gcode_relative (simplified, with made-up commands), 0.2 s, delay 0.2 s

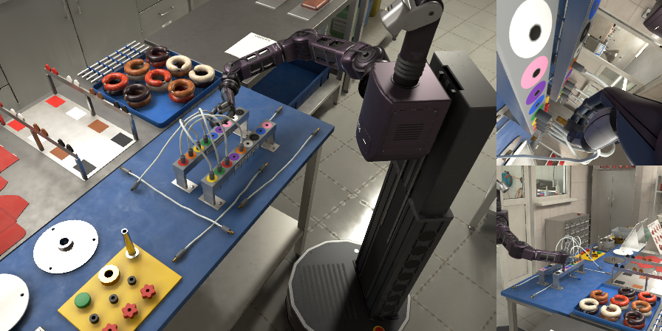R 534 -213 167, 78 58 -24, -59 80 0, 11, tips 12 28 104, 19 51 105, 6 52 105, -9 36 47, -19 35 43. Base. Camera 496 842 1077, -5 -68 -73, -100 7 0

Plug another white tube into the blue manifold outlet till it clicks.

G91 G1 X-0.5 Y-1.3 Z-8.0 A1.0 B-0.3 C0.0 S0.0
